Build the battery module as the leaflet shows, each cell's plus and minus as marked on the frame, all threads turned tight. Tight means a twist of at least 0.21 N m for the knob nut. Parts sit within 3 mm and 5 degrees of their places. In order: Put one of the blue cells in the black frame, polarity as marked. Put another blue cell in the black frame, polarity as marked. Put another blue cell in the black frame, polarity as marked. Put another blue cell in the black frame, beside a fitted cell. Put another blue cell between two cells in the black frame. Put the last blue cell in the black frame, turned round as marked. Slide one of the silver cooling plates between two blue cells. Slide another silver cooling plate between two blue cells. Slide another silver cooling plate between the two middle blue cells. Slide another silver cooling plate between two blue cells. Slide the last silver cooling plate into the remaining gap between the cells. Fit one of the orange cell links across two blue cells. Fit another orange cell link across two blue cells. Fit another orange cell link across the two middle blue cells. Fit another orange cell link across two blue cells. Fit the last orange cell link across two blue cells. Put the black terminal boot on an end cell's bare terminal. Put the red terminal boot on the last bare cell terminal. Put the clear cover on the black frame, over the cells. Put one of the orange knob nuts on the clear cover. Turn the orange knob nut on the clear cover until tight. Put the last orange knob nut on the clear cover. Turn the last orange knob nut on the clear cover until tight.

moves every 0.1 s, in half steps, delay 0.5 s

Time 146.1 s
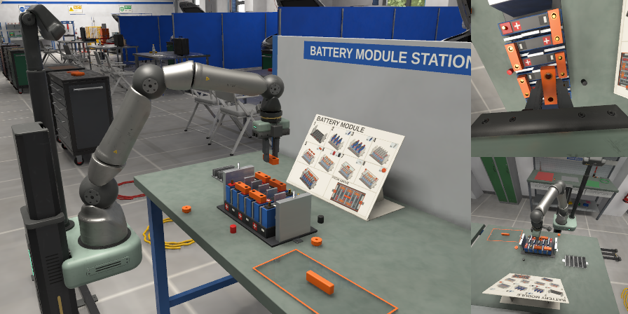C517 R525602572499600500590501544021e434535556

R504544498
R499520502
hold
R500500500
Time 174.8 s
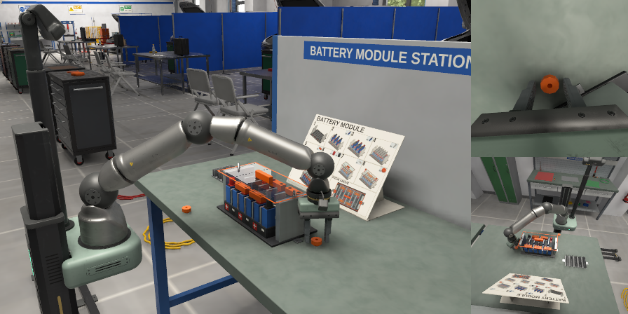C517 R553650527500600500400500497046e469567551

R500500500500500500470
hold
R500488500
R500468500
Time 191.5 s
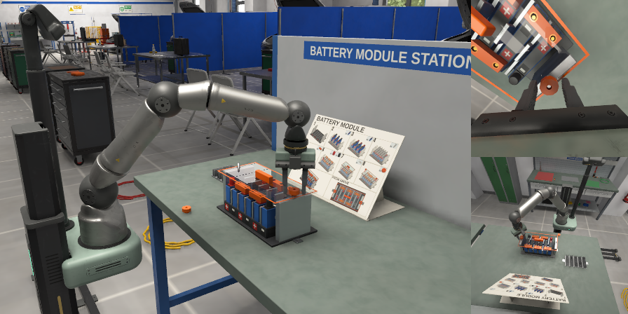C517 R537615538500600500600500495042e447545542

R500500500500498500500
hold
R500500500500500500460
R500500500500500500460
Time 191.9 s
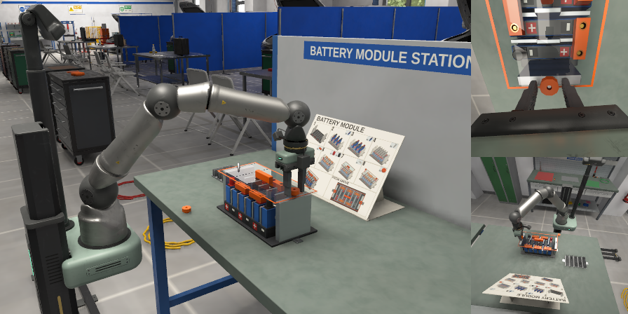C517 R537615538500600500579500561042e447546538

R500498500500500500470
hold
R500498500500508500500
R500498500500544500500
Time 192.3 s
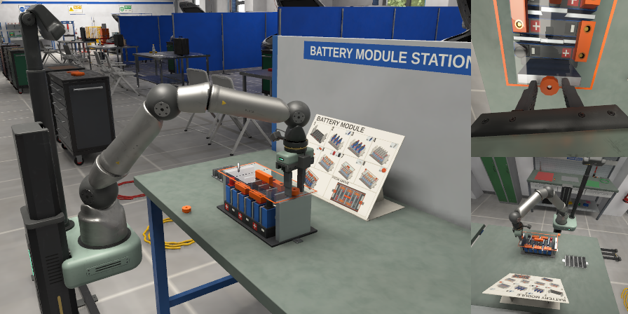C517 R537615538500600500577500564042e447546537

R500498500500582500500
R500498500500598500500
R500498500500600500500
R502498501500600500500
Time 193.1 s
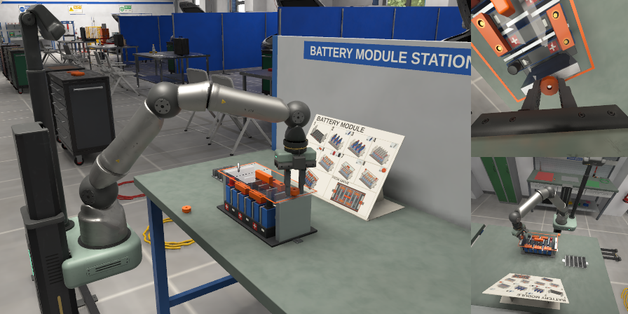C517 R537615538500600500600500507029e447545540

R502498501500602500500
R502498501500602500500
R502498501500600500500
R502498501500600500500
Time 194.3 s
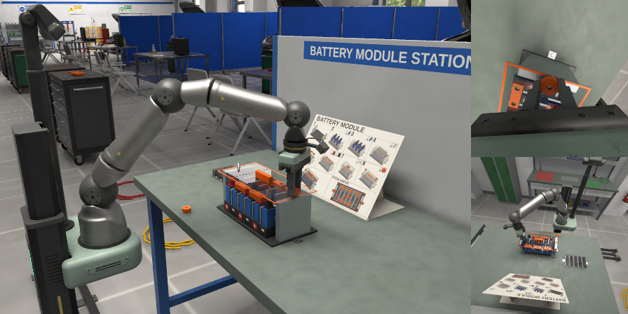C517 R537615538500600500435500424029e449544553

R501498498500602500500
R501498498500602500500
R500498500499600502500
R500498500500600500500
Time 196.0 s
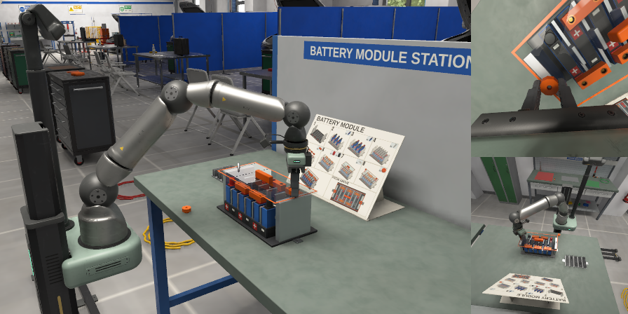C517 R537616538500600500506500600029e452548568

R500500500500416500500
R500498500500402500500
R500498500500398500500
R500500500500398500500
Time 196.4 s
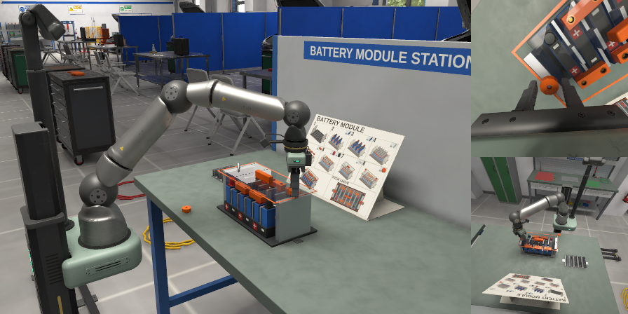C517 R537615538500600500506500600042e452548568

R500500500500398500500
R500500500500398500500
R500500500500398500500
R498500499500398500500
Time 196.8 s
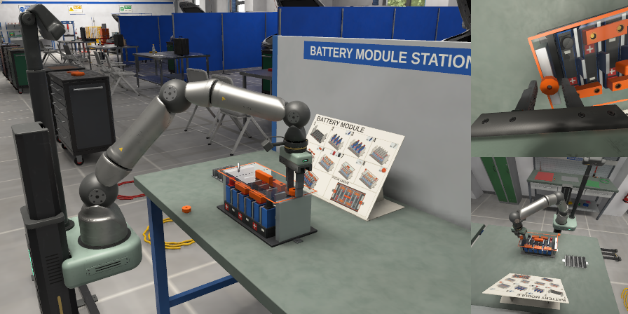C517 R537615538500600500455500589042e451547565

R500500500500398500500
R500500500500398500500
R500500500499400502500
R500500500499398502500
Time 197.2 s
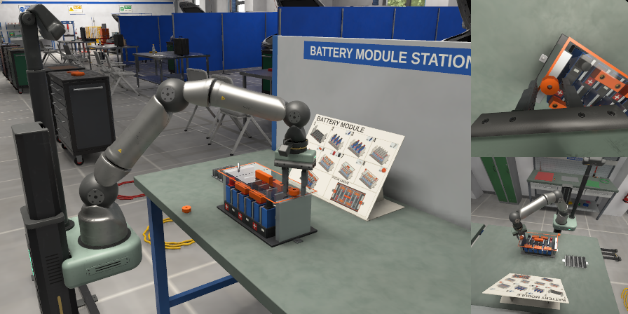C517 R537615538500600500405500531042e450545560

R500500500502398501500
R500500500502398501500
R500500500500398500500
R500500500500398500500
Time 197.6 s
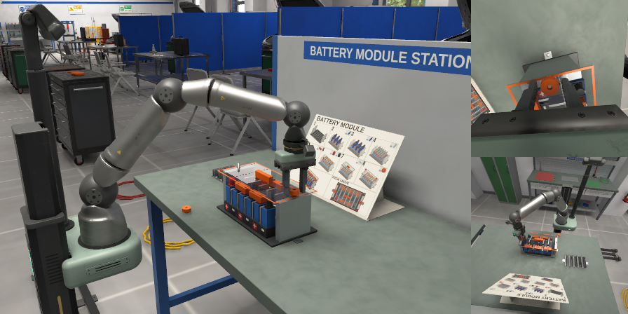C517 R537615538500600500411500453042e449544556

R500498500500398500500
R500500500500398500500
R500500500500398500500
R500500500500398500500
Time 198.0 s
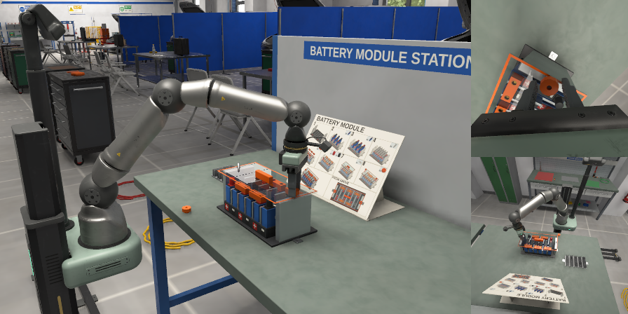C517 R537615538499600500471500404042e449544552

R500500500500398500500
R500500500500398500500e497504472
R500500500502398501500
R500500500502398501500
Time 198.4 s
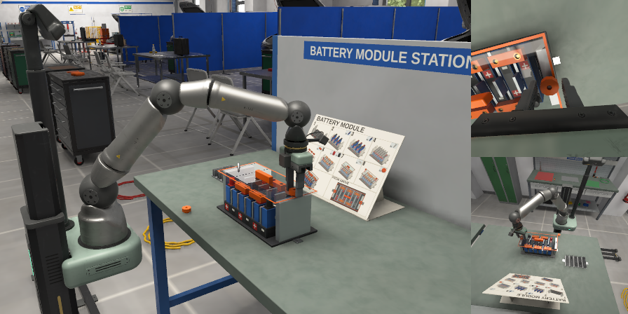C517 R537615538499600500548500412042e448544548

R500502500500398500500
R500502500501398498500
R500500500501406498500
R500500500500442500500
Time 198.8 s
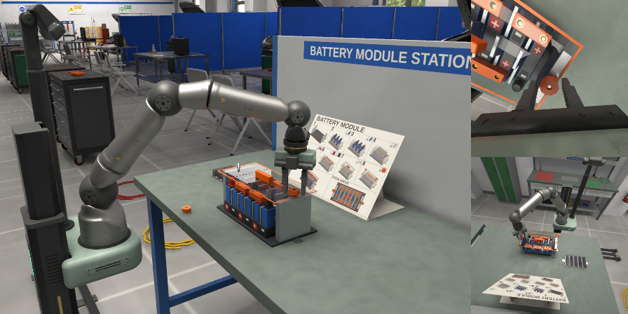C517 R537615538500600500596500472042e448545543

R500500500
hold
hold
R500500500500500500460
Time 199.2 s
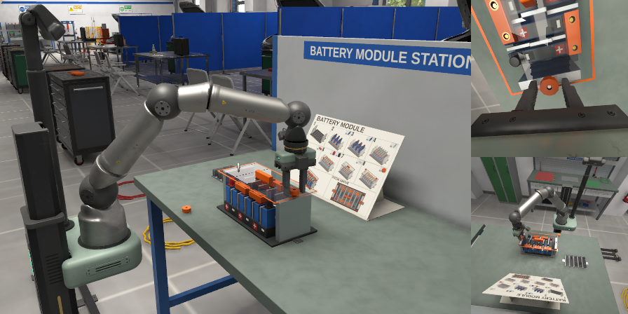C517 R537615538500600500587500549042e447546538

R500500500500500500460
R500500500500500500470
hold
R500500500500524500500
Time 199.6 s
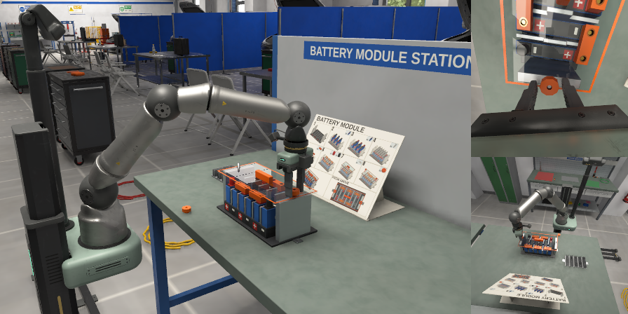C517 R537615538500600500572500570042e447546536

R500498500500566500500
R500498500500594500500
R500498500500602500500
R500498500500602500500
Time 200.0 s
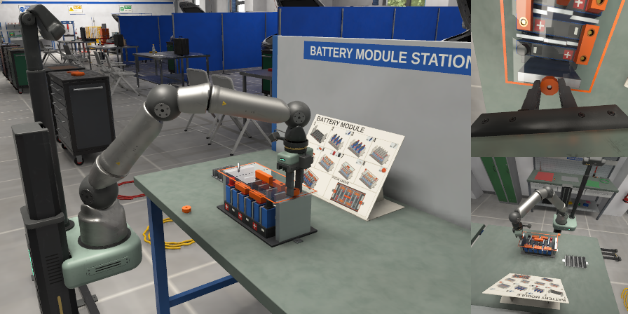C517 R537615538500600500572500570029e447546536

R500498500500602500500
R502498501500602500500
R502498501500602500500
R502498501500602500500
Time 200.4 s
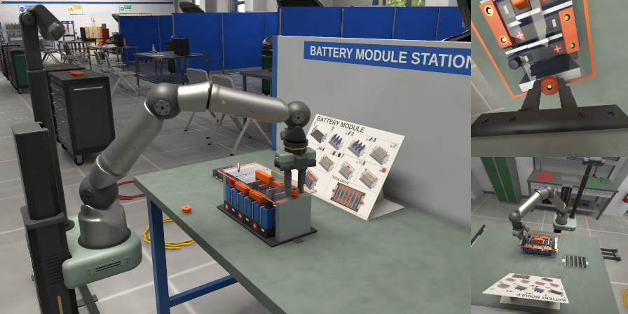C517 R537615538500600500597500523029e447546539

R502498501499602502500
R502498501499602502500
R502498501500602500500
R502498501500602500500
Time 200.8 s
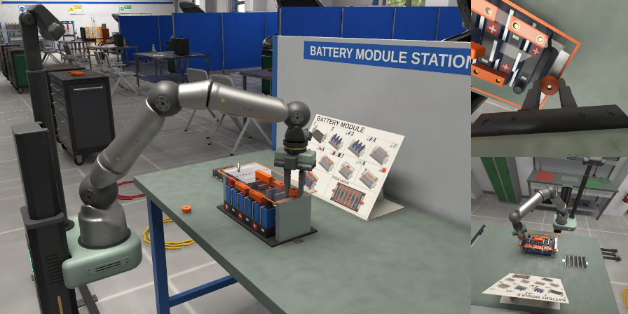C517 R537616538500600500585500447029e448545544

R502498501500602500500
R502498501500602500500
R502498501500602500500
R503498499500602500500
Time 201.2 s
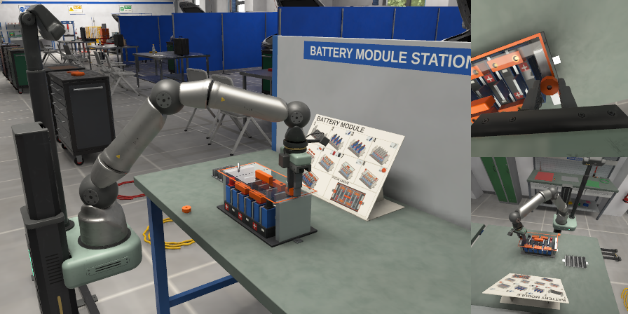C517 R537616538500600500522500402029e448544548

R501498498500602500500
R501498498500602500500
R500498500500602500500
R500498500500602500500
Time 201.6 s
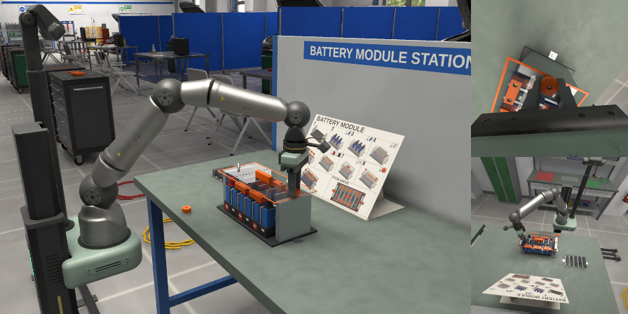C517 R537616538500600500446500416029e449544553

R500498500500602500500
R501498498500602500500e504504512
R500498500500602500500
R500498500500602500500
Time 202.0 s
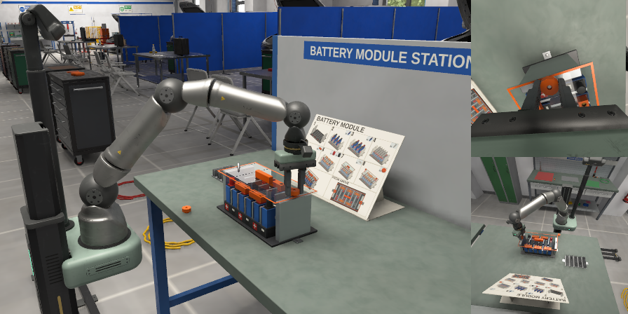C517 R537616538500600500402500479029e449545557

R500498500499602502500
R500500500499602502500
R500500500500602500500
R500498500500578500500
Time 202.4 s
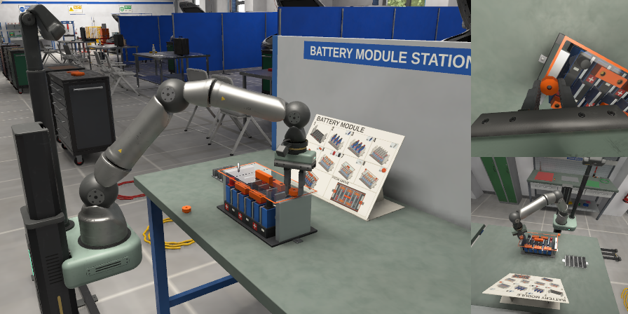C517 R537616538500600500417500555029e450546561

R500498500500536500500
hold
hold
hold
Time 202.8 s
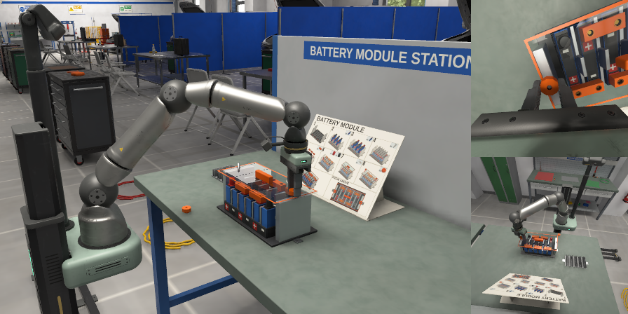C517 R537616538500600500481500598029e451547565

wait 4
R500498500500500500513
hold
R500498500
hold
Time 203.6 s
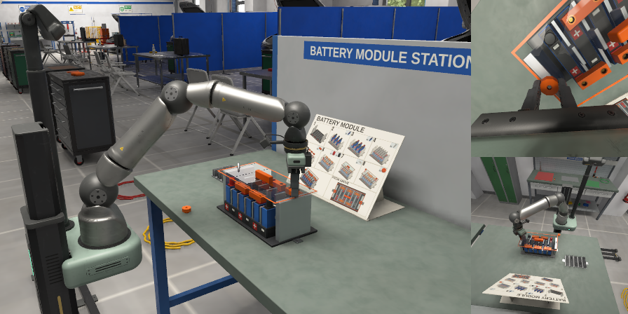C517 R537616538500600500506500600029e452548568

R500500500500476500500
R500500500500434500500
R500500500500406500500
R500500500500398500500
R500500500500398500500
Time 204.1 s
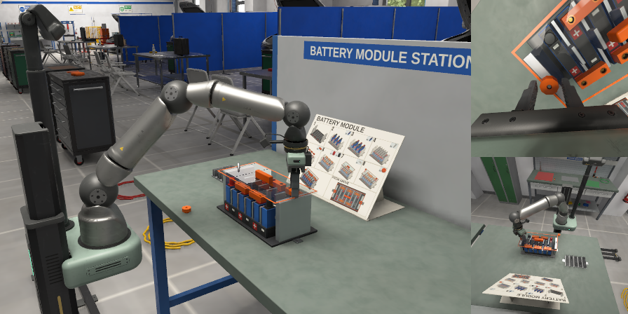C517 R537615538500600500506500600042e452548568

R500500500500400500500
R500500500500398500500
R500500500500398500500
R500500500500398500500
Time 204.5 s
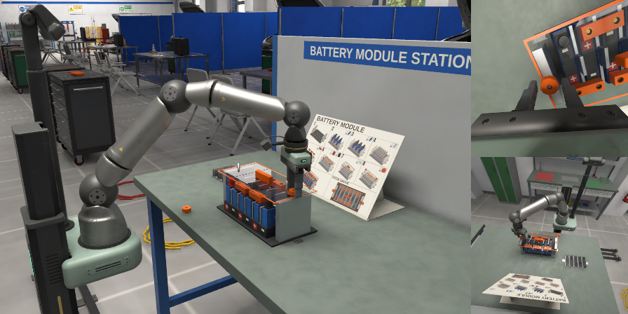C517 R537615538500600500464500593042e451547565

R499500502500398500500
R500500500500398500500
R500500500500398500500
R500500500500398500500
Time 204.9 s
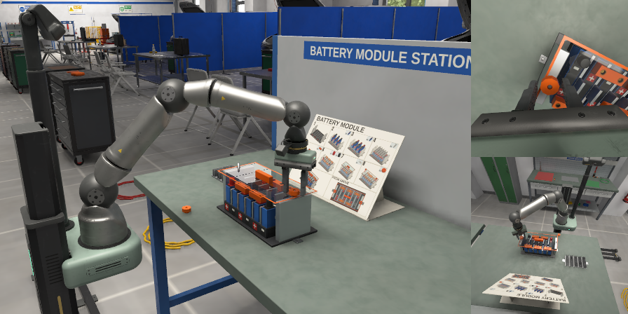C517 R537615538500600500408500539042e450546561

R500498500500398500500
R500500500499398502500
R500500500500398500500
R500500500500396500500
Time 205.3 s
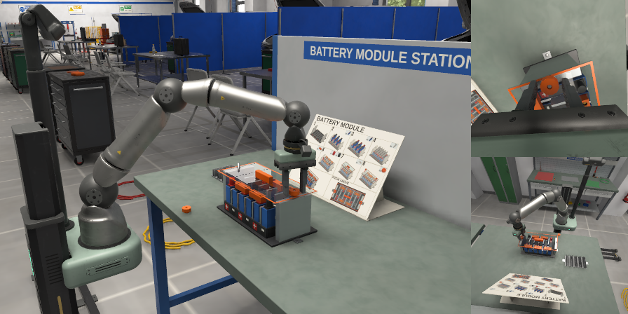C517 R537615538500600500407500462042e449545556

R500500500500398500500
R500500500500398500500
R500500500500398500500
R500500500500398500500
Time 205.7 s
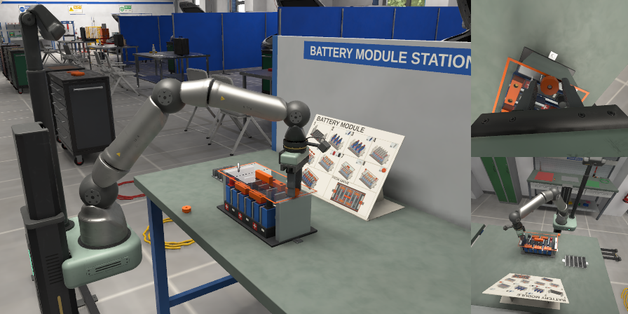C517 R537615538500600500462500408042e449544552

R500500500500398500500e499504473
R500500500500398500500
R500500500500398500500
R500500500500398500500
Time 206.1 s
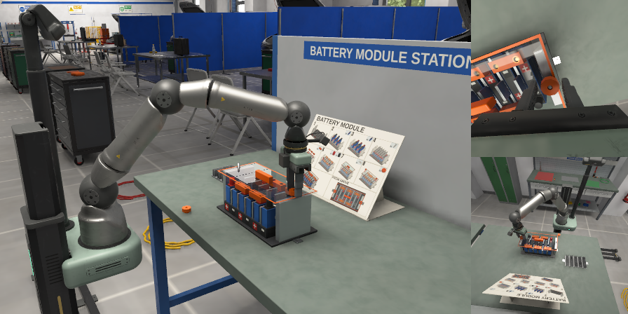C517 R537615538500600500540500408042e448544548

R499500497500398500500
R500500500500398500500
R501500503500398500500
R500500500500398500500
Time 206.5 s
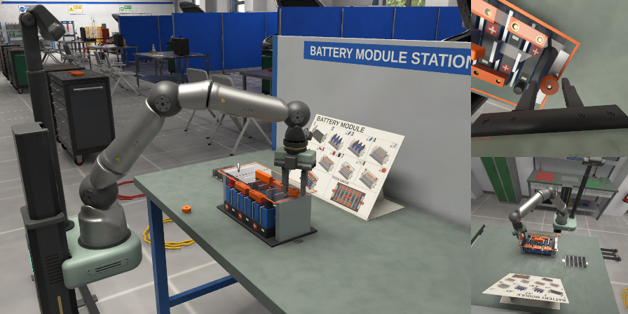C517 R537615538500600500593500464042e447545543

R500500500500398500500
R500500500500422500500
R500500500500464500500
hold
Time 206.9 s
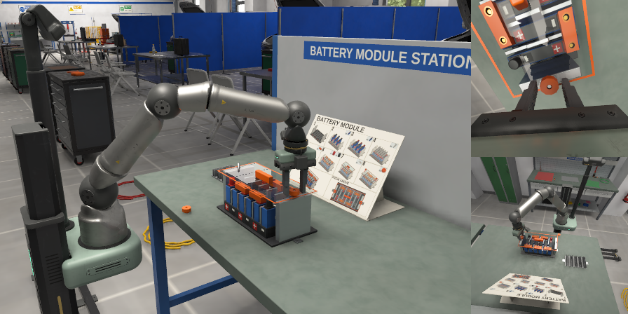C517 R537615538500600500591500541042e447546539

hold
hold
hold
R500502500
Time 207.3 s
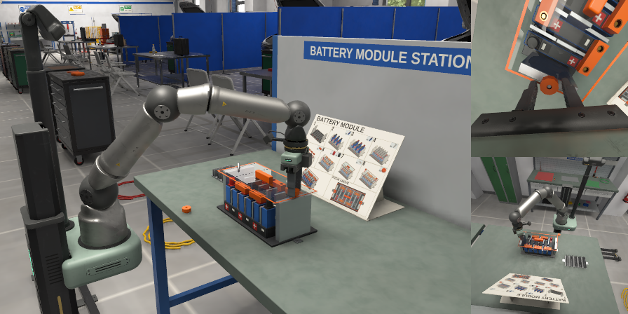C517 R537615538500600500541500591042e447547535

hold
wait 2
R500500500500500500460
R500500500500500500460
R500500500500500500463
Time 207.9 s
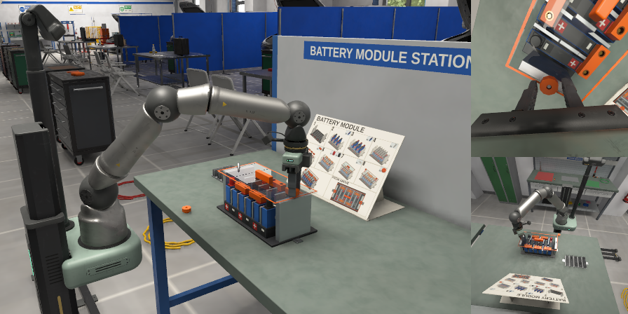C517 R537615538500600500538500592042e447547535

R500500500
R500500500500524500500
R500502500500566500500
R500502500500594500500
R500502500500602500500
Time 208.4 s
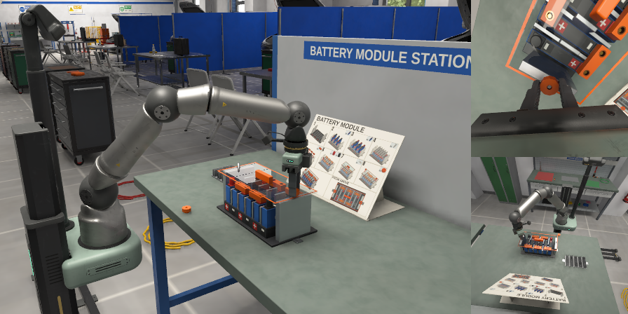C517 R537615538500600500538500592031e447547535

R500502500500602500500
R500502500500602500500
R500502500500604500500
R500502500500604500500
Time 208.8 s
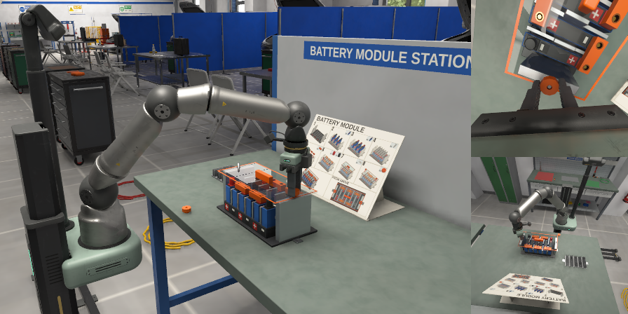C517 R537616538500600500559500581031e447547536

R500502500500602500500
R500502500500602500500
R500502500500604500500
R500502500500604500500
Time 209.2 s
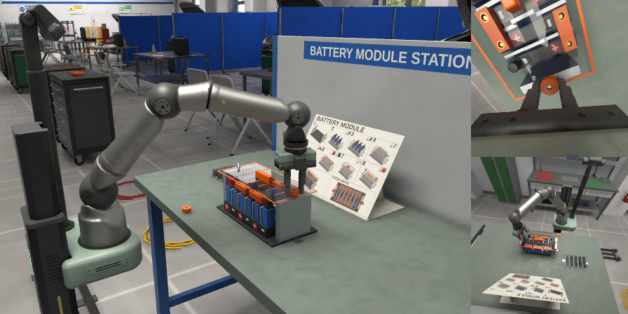C517 R537616538500600500599500514031e447545541

R500502500500604500500
R500502500500604500500
R500502500499602502500e504500512
R500502500499602502500
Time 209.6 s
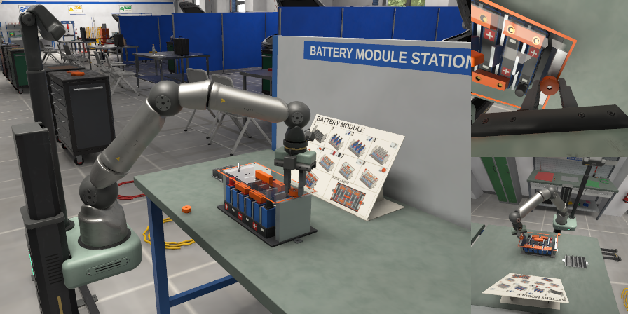C517 R537616538500600500579500439031e448545545

R500502500500604500500
R500502500500604500500
R500502500500602500500
R500502500500604500500
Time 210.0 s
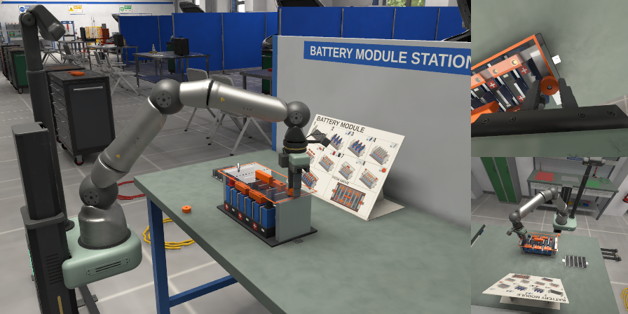C517 R537616538500600500511500401031e448544550

R500502500499604502500
R500502500499602502500
R500502500500602500500
R500502500500604500500
